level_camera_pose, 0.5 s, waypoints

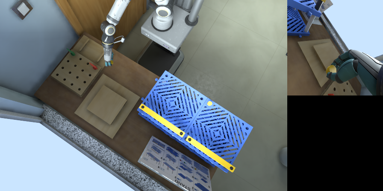R -203 1036 444, 0 100 0, -26 0 -97, 17, tips 14 24 104, 17 56 105, 3 53 104. Base. Camera 1264, 0 98 22, 100 1 0
R449759361500600500474500403017t500500500i500500500m500500500 B500500500

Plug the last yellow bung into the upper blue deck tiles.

R497747340500600500512500401002t501516495i499487496m501496498
